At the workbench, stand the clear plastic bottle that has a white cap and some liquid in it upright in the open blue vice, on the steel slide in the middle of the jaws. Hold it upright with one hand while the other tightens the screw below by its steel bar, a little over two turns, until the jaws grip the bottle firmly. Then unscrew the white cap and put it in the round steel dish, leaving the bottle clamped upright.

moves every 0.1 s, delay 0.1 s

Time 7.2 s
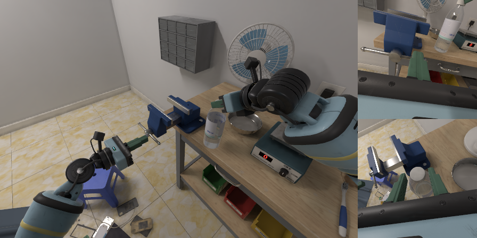C539 R530573362468562572591500541044e602574281 L466602351575506566566500425000e403620243

R499503504
hold
hold
R500499500500500500460
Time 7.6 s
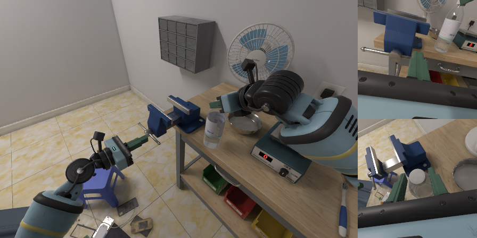C539 R530574363467562572591500541044e601574281 L466602351575506566566500425000e403620243

R500500500500500500460
R500500500500500500464
hold
hold
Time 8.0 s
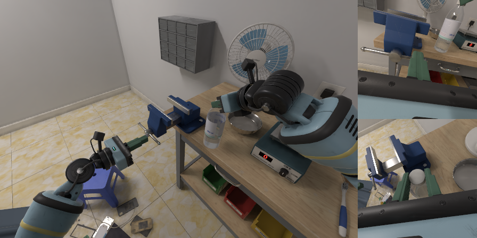C539 R530574363467562572591500541030e601574281 L466602351575506566566500425000e403620243

hold
hold
hold
R500491500
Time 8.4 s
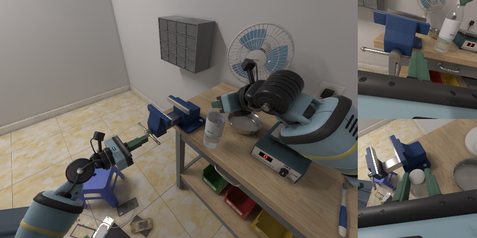C539 R530574363467561572591500541030e601574281 L466602351575506566566500425000e403620243

R500481500
R498469501
R496463501500501500500
R493457503500502500500
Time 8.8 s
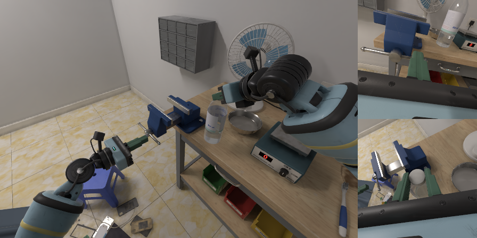C539 R529562363468562572591500541030e599568285 L466602351575506566566500425000e403620243

R489455506501504500500
R484453508501506500500
R480454510501507500500
R475462513501509500500
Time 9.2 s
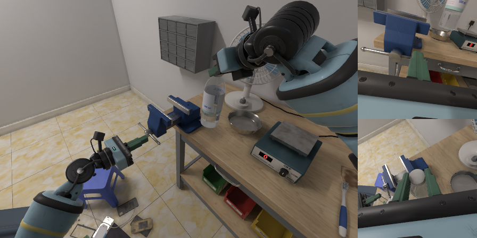C539 R521540367475561575595500532030e588554293 L466602351575506566566500425000e403620243

R470472515500511500500
R464484518500513500500
R460492521501515500500
R459500521501515500500
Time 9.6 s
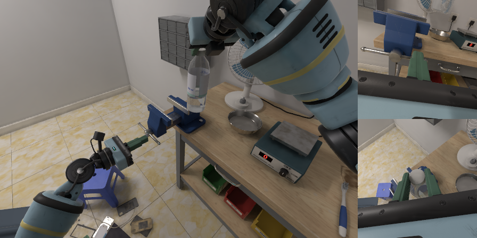C539 R507535375488562577599500515030e567542298 L466602351575506566566500425000e403620243

R460504520501514500500e449476500
R464507518501512500500e455473496
R471507516502509500500e462474494
R479508512501505500500e471484494
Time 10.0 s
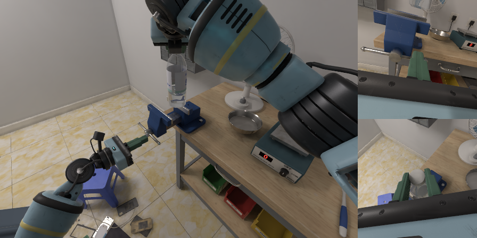C539 R491538382503562579600499497030e547532296 L466602351575506566566500425000e403620243

R486506508501503501500e479493496
R493505504e489499498
Re498498500
hold
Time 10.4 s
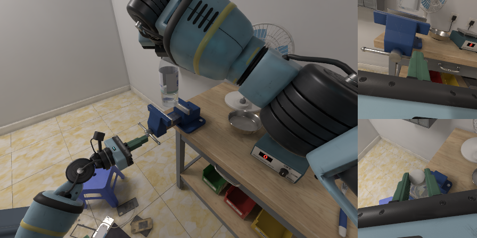C539 R487540385504561579600500494030e541530295 L466603351575506566566500425000e403620243

hold
hold
R500504498
R500510497
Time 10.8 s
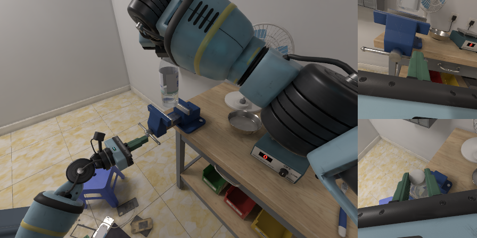C539 R487541384504561579600500494030e542530295 L466603351575506566566500425000e403620243

R500518498
R500524499 L501500501
R500528500e508508503 L505499504
R500527500 L510497508
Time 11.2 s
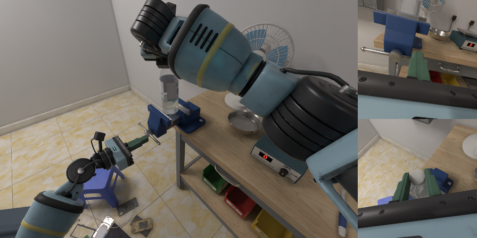C539 R487552384505561579600500494030e545535297 L468602352575506566566500425000e404620244

R501522500 L514497511
R500518500499500500500 L516499512
R500512500 L515500511
R499507499 L511501508
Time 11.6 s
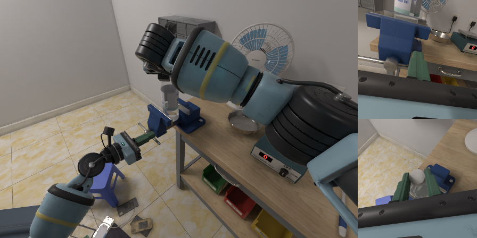C539 R487559384505562578600500494030e547539297 L474602357575505566566500425000e409619249

R500503499 L506501503
hold
hold
hold
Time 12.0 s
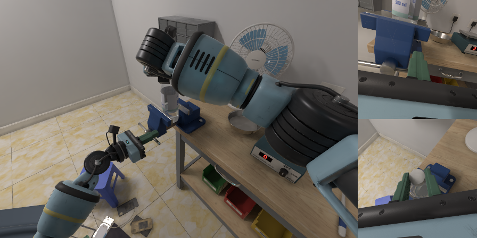C539 R487559384505561579600500494030e547539297 L475602357575506566566500425000e410620250

hold
L503513497
L505527495
R500501501 L501538499
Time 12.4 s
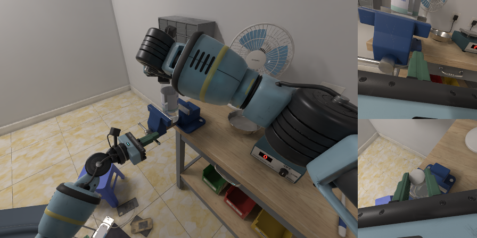C539 R487559384505561579600500494030e547539298 L476609357575505566566500425000e411621249

L494546507e511505496
L485546519
R501501502 L477537528
L470517535
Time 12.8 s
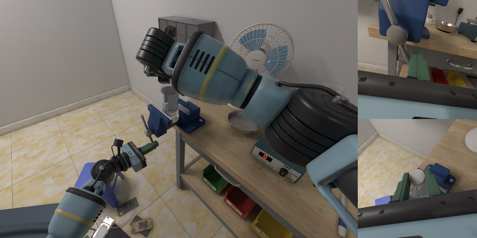C539 R487559384505562579600500494030e547539298 L470623363575504566566500425000e415621251

L467501538
L469482536
R500501502 L473467531
L484455518
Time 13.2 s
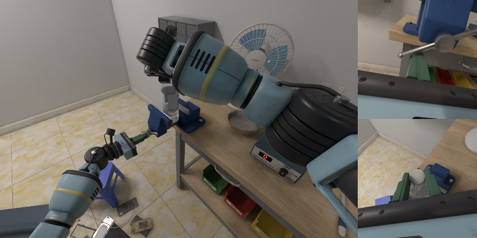C539 R488559384505562578600500494030e547539297 L458615377575506565565500424000e412614263

R500501501 L496449505
L509450490e485496498
R501501501 L519455480
L528470470
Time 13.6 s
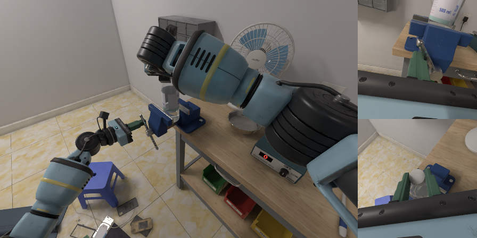C539 R488559384505562578600500494030e547539297 L464597372575506566566501425000e405612263

L533491464
L532511464
R501501500 L531525467
L522540477
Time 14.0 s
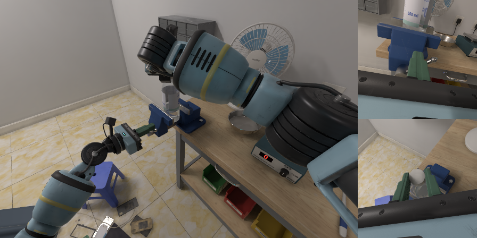C539 R488559384505562579600500494030e547539297 L474601360574505567567501426000e406617253

R501501501 L511549489
L498552504e515508493
R501501501 L488550516e518504504
L478539527
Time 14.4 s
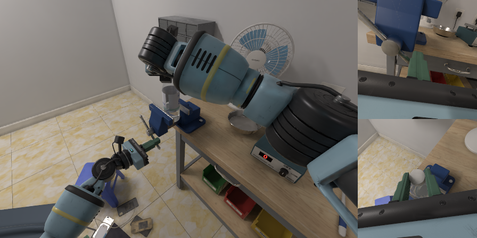C539 R488559385505561579600500494030e547539298 L474620362575504566566501425000e412620251

L470520535
L468500537
L469485536
L474468530
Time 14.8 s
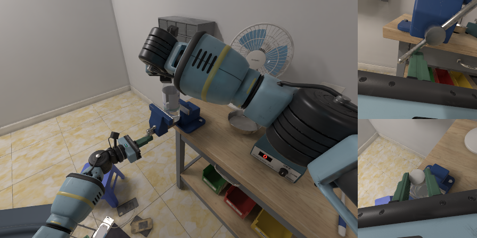C539 R489559385505561579600500494030e547539298 L463621375576505565565500424000e412615262

L483456519
L497451503
L508451491
L519458479e486499491
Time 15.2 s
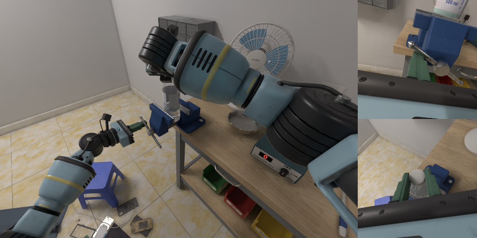C539 R489559385505562579600500494030e547539297 L461603377575507566566500425000e404609265

L528471469
R500501500 L533493464
L533511464
L530528468
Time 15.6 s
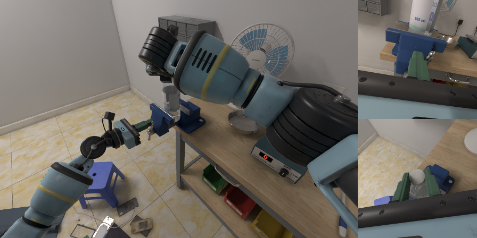C539 R489559385505562579600500494030e547539297 L474600362574505567567501426000e402613258

L523541476
L510549490
L498552503
L486549517
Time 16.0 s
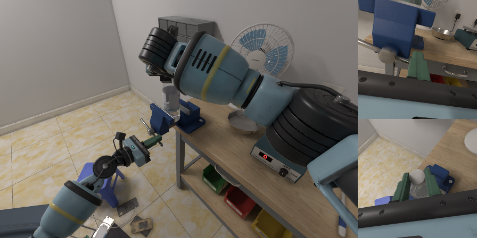C539 R489559385505561579600500494030e547539298 L477615361574504567567501426000e407618253

L478541527
L470522535
L468502537
L469483535
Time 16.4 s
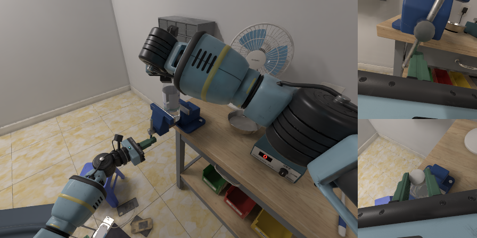C539 R489559385505561579600500494030e547539298 L467623373576505565565500424000e412615261

L473469530
L485457517
L497451504e482489507
L506455494e484493501
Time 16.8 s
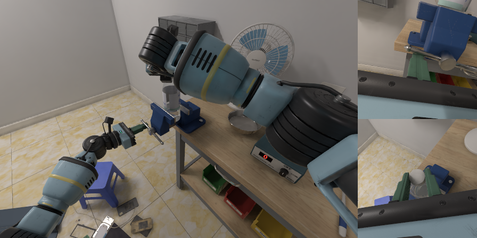C539 R489559385505562579600500494030e547539297 L461608379575507565566500425000e405609267

L511462488e485495497
L515477484e488497494
L514487484e492500494
L512493486e495501495
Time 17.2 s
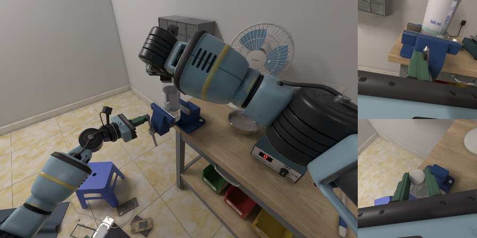C539 R489559385505562579600500494030e547539297 L466596374575506566566500425000e399607266

R499501499500500500500 L510496489
L508497491
L507497492
hold
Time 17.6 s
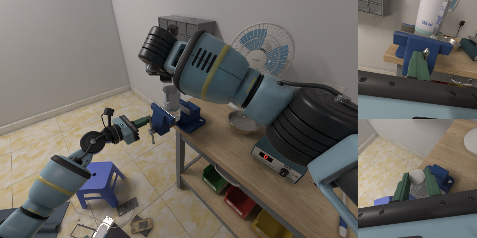C539 R489559385505562579600499493030e547539297 L468596371574506567567501426000e398608264

L506497494
hold
R499501499
hold
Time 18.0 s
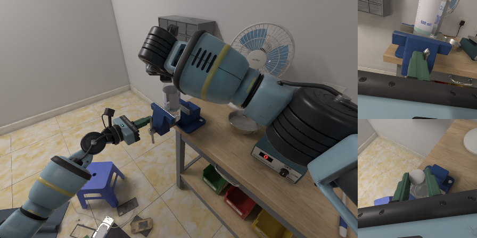C539 R489559385506562579600500493030e547539297 L468596371574506567567501426000e398608264

R499501499500498500500 L504497495
R499501500500491500500 L499497497
R498501500500482500500 L492498497500502499515
R498501500500473500500 L481498490
R497501500499467500500 L473499480499501499540
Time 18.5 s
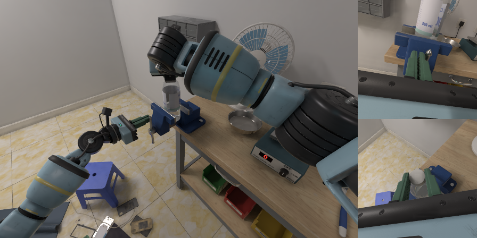C539 R488559385487562578599500516030e556541298 L464595370574505567567501426015e396607262

R497502500499464500500 L466499470
R497502499500464499500 L463496470500501500521
R498502499499466499500e514501499 L469496474
R499502499499469499500 L476497480
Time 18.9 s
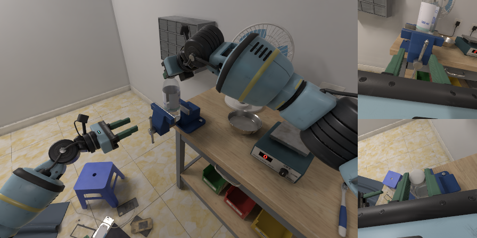C539 R487559385449562560577500564030e567544298 L450593358575505566566500425050e384606250

R499502499500472499500 L485499488
R500502500500475499500 L494500496
R500502500500479499500
R500502500500484499518
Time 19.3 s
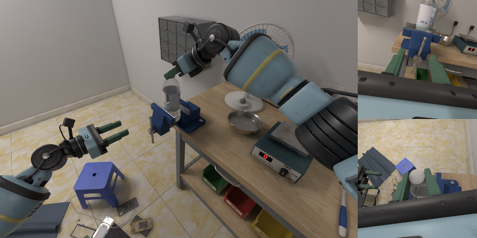C539 R487559384429561535545501590032e561544299 L446593355575505566566500425050e382605246

R500502500500490499500
hold
hold
hold
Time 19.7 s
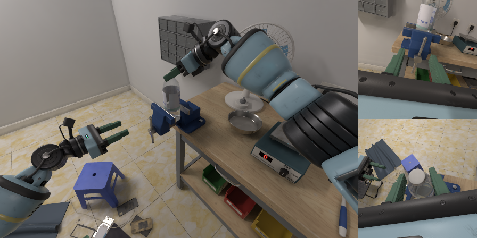C539 R487559384427561531539500592048e557542298 L446593355575505566566500425050e382606246

R501500502500508500500
R501500502500518500500
R501500501501523501500
R501501500501526501500
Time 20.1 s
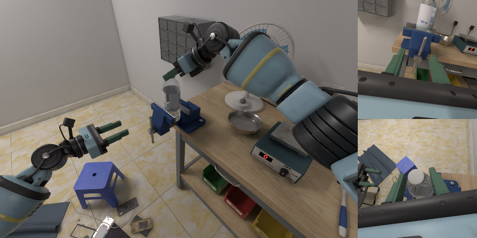C539 R487559385436561546558500581048e565544298 L446593355575505566566500425050e382605246

R500501500500527501500
R500500501500528501500e501494499
R501499502501531501500
R502500501501534501500
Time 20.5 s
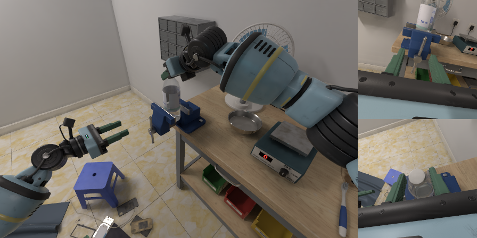C539 R488559385461561569587500549048e566541298 L446593355575505566566500425050e382606246

R502498501501535501500
R502498501502538501500
R503499501502542501460
R502499500501531501460
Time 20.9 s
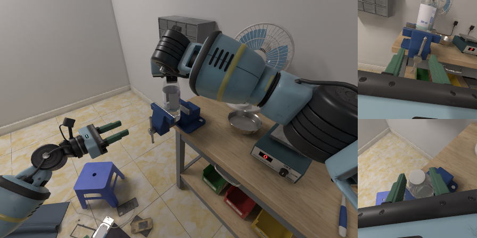C539 R488559385509559580599500489041e548537297 L446593355575505566566500425050e382605246

R501499499500513500460
R502499499500503500466
hold
R499500499500493500500
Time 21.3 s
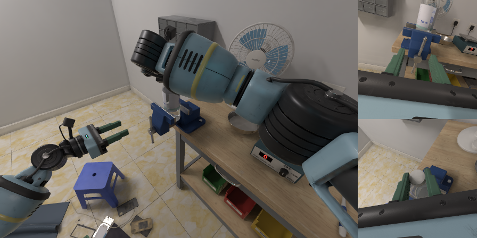C539 R489559385514559579598500483030e543536296 L446593354575505566566500425050e382605246

R498500499500483500500
R498500499499473499500
R497501499499467499500
R497501499499465499500
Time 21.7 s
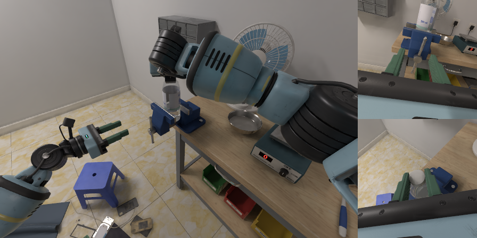C539 R488559385484559579598501519030e559539298 L446593355575505566566500425050e382605246

R497502498499465499500
R498502498499467499500
R499502498499470498500e511504499
R499502498500471498500
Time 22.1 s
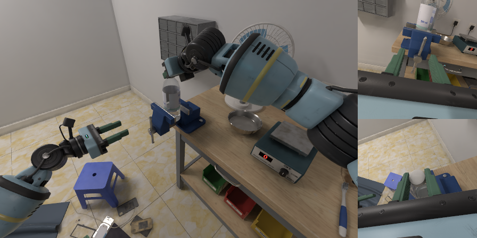C539 R487558385444559559573501568030e569543298 L446593355575505566566500425050e382606246

R500502498500473498500
R500501499499473498500
R501501499500476498500
R501501499501481498500
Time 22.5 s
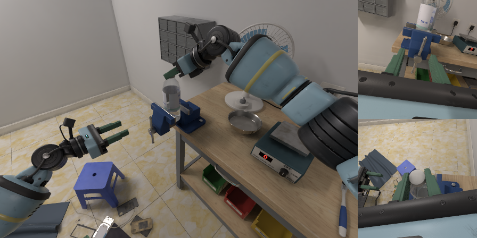C539 R487558384427558536545501589030e562544298 L446593355575505566566500425050e382606246

R501501500500489498500
R502501500500496499500
hold
hold
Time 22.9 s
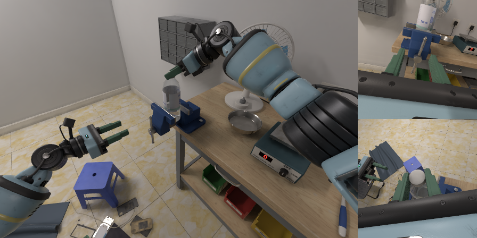C539 R487558384424558529536501593030e557542298 L446593355575505566566500425050e382606246

R502501500501500499518
hold
hold
R499500500500500499500
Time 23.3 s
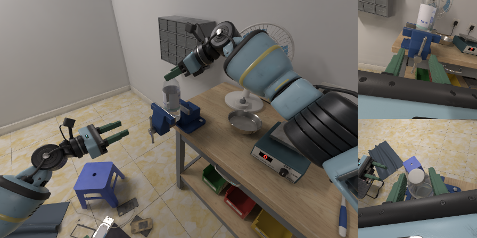C539 R487559384424559529536500593048e557542298 L446593355575505566566500425050e382606246

R499500501500503499500
R500500501500511500500
R502501501500518500500
R501501501500522500500
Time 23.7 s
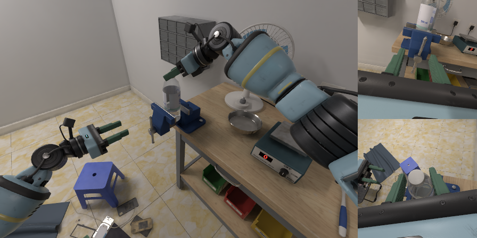C539 R487559384430559540550500587048e564544298 L446593355575505566566500425050e382606246

R500501501500525501500
R500500501500526501500e510496499
R501499501500527501500
R501500501500530501500
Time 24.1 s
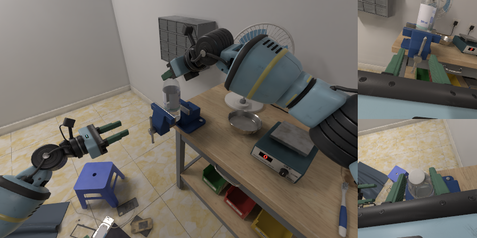C539 R488559385454559566582500557048e569542298 L446593355575505566566500425050e382606246

R502500501500532501500
R502499501500533501500
R502499501501536500500
R503498501501540500500
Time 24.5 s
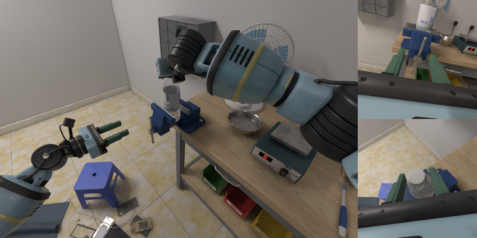C539 R488559385487559580599500516048e558537298 L446593355575505566566500425050e382605246

R502498500500536501460
R501499499500520500460
R501501499500507500460
R500501500500501500490
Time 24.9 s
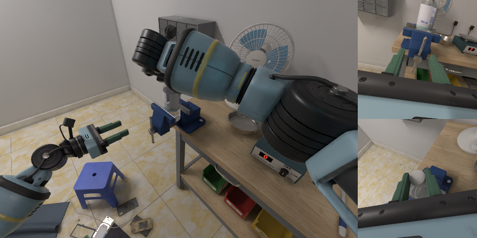C539 R489559385514559580598500482030e543535296 L446593355575505566566500425050e382605246

R499501500500496500490
R498501500500487500490
R498501500499477500500
R497502500499469500500
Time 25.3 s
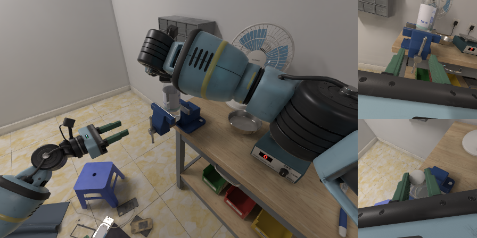C539 R488558385494559580600500507030e552536298 L446593355575505566566500425050e382606246

R497502499499465499500
R497503499499465499500
R498503498499466499500
R498503498499469499500e516503499
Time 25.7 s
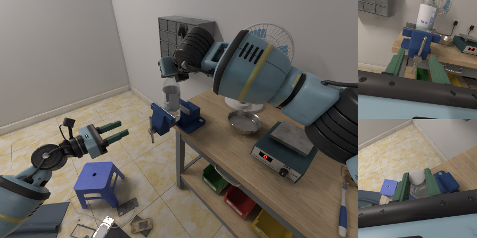C539 R487558385454558567583501556030e568540298 L446593355575505566566500425050e382605246

R499503498499472498500
R499503499499473498500
R500503499499473498500
R500503499500475498500
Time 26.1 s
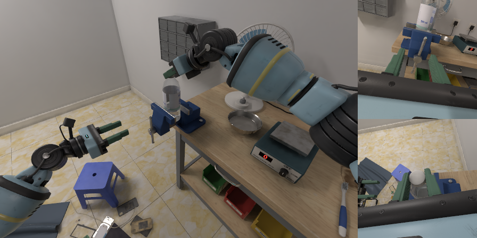C539 R487558384433558546557501582030e567543298 L446593355575505566566500425050e382606246

R501502500500479498500
R501502500500484498518
R501503500500492498500
hold
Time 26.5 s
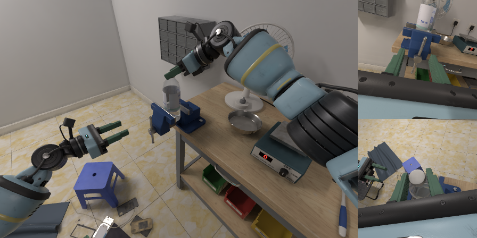C539 R487558384424559529536500593048e557541298 L446593355575505566566500425050e382606246

R500500500
R500500501500503500500
R501500501500510500500
R502501501500518500500
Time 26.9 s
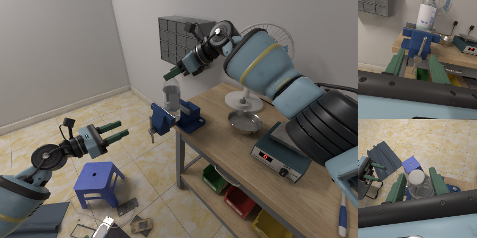C539 R487558384427559534542500591048e561542298 L446593355575505566566500425050e382606246

R501500501500522500500
R500500501500524501500
R500500501500526501500e512491498
R501501500500527501500
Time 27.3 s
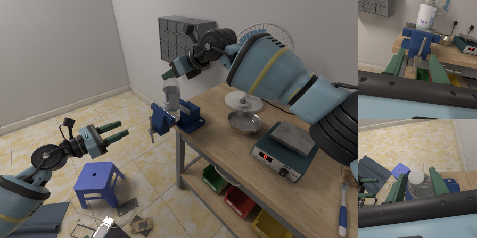C539 R487559385444559558572500570048e569540298 L446593355575505566566500425050e382605246

R502500501500529501500
R502499502500531501500
R501499501500532500500
R501499501500534500500
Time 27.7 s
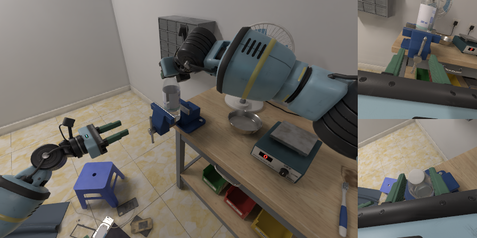C539 R488558385480559578597500525048e563534298 L446592355575505566566500425050e382605246

R503499501501539501500
R503499500501538501460
R501498499500524500460
R501499499500509500460
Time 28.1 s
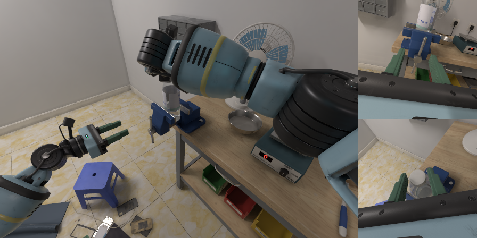C539 R489558385514559580599500483030e544532296 L446592355575505566566500425050e382605246

hold
R499500499499498500500
R499500499499489500500
R498501499500479500500
